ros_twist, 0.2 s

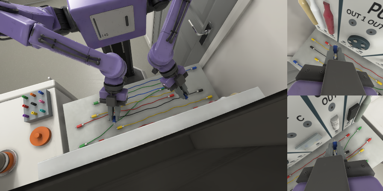R 554 -131 206, 57 -29 -77, -45 -89 0, 14. L 560 173 209, 57 37 -73, 40 -90 -15, 14. Base. Camera 717 -67 776, -34 13 -93, 34 94 0

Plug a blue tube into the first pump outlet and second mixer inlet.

right_twist: {linear: {x: 0.024, y: 0.135, z: 0.088}, angular: {x: 0.00, y: -0.01, z: 0.72}}
right_gripper: {position: 0.009}
left_twist: {linear: {x: 0.024, y: -0.002, z: 0.087}, angular: {x: 0.05, y: 0.09, z: -0.71}}
left_gripper: {position: 0.009}
cmd_vel: {linear: {x: 0.000, y: 0.000}, angular: {z: 0.00}}
